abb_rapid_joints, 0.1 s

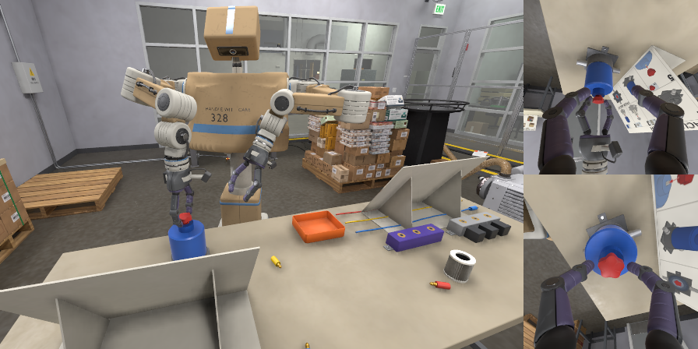R joints 99 -3 -111 59 -76 18 155, 460 -100 176, 0 0 -100, 100 -4 0, 49, tips 0 -33 146, 0 33 146. L joints 87 25 -87 123 -69 -28 44, 387 49 220, 39 -42 -82, 74 68 0, 62, tips 0 40 146, 0 -39 147. Torso joints 621. Base. Camera 1030 152 540, -93 -5 -37, -5 100 0
T_ROB_R: MoveAbsJ [98.8,-2.8,-111.1,58.8,-75.8,18.2,154.8], vmax, fine, tool0;
T_ROB_R: g_MoveTo 49.3;
T_ROB_R: Set_thumb [0.0,-33.3,146.0];
T_ROB_R: Set_index [0.0,32.7,146.4];
T_ROB_L: MoveAbsJ [86.6,24.6,-86.7,122.9,-69.1,-28.2,44.2], vmax, fine, tool0;
T_ROB_L: g_MoveTo 62.4;
T_ROB_L: Set_thumb [0.0,39.9,146.4];
T_ROB_L: Set_index [0.0,-39.1,146.8];
Set_torso [621.3];
Set_base [0.0,0.0,0.0];

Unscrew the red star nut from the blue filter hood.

T_ROB_R: MoveAbsJ [98.9,-3.0,-111.2,58.4,-75.8,18.5,154.5], vmax, fine, tool0;
T_ROB_R: g_MoveTo 49.5;
T_ROB_R: Set_thumb [0.0,-34.1,146.0];
T_ROB_R: Set_index [0.0,32.8,146.4];
T_ROB_L: g_MoveTo 62.7;
T_ROB_L: Set_index [0.0,-39.4,146.9];
